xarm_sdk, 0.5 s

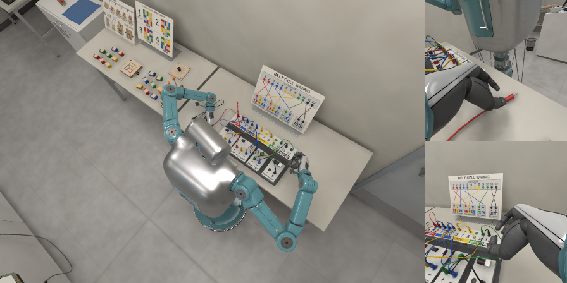R 376 -323 1061, 6 71 -70, 100 -9 0, 9, tips 17 30 106, 18 64 108, 7 44 75. L 299 278 866, -47 23 -85, 42 91 1, 12, tips 15 -28 125, 15 -66 125, 6 -44 71. Base. Camera -136 -397 2387, 23 34 -91, 62 -77 -13
right.set_servo_cartesian([376.1, -322.9, 1061.5, -180.0, -45.3, 84.7])
right.set_gripper_position(77)
right.move_thumb(17.4, 29.9, 106.3)
right.move_index(17.7, 63.7, 107.7)
right.move_middle(6.6, 43.5, 74.5)
left.set_servo_cartesian([299.3, 277.6, 866.1, 179.2, -31.7, 155.4])
left.set_gripper_position(103)
left.move_thumb(15.1, -28.3, 124.6)
left.move_index(15.1, -65.5, 125.2)
left.move_middle(6.0, -44.4, 71.3)
base.move(0.0, 0.0, 0.0)

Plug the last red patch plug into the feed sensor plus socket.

right.set_servo_cartesian([376.2, -323.0, 1061.6, -179.9, -45.3, 84.7])
right.set_gripper_position(76)
right.move_thumb(17.4, 29.8, 106.4)
right.move_middle(6.6, 43.6, 74.7)
left.set_servo_cartesian([299.0, 277.6, 865.7, 179.2, -31.8, 155.3])
left.set_gripper_position(425)
left.move_thumb(15.1, 1.1, 125.6)
left.move_index(15.2, -94.0, 126.5)
left.move_middle(6.1, -43.3, 73.7)
